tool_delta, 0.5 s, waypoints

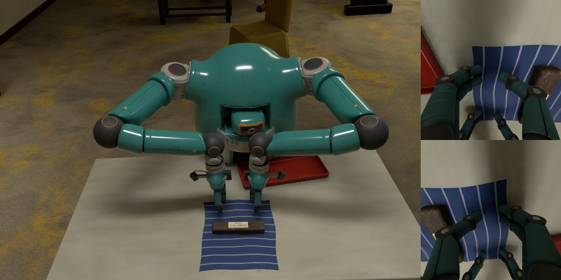R -23 900 953, 5 100 0, 5 0 100, 29, tips 0 -24 145, 12 23 147, -12 23 147. L 94 901 946, -5 100 1, -5 0 -100, 30, tips 0 24 145, 12 -23 146, -12 -23 146. Base. Camera 1721, -3 56 83, 100 6 0

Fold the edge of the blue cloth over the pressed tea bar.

R500498509499500500501t500499500i500500500m500500500 L500501507499499500500t500500499i500499500m500499500 B500500500
